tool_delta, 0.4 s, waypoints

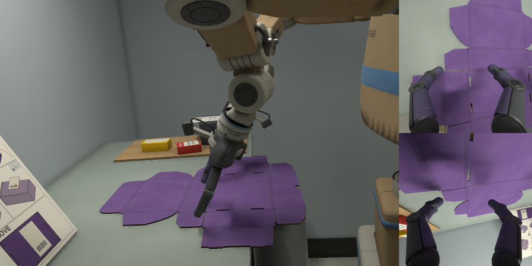R 19 291 935, -52 85 -12, -16 -23 -96, 90, tips 0 -53 147, 0 54 147. L -27 291 695, -44 86 27, 15 -23 96, 90, tips 0 53 146, 0 -53 147. Base. Camera 344, -3 24 97, 99 11 0

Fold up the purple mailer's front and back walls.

R541529464492508522480t500507500i500484500 L517521498483476491478t500493500i500518500 B500500500
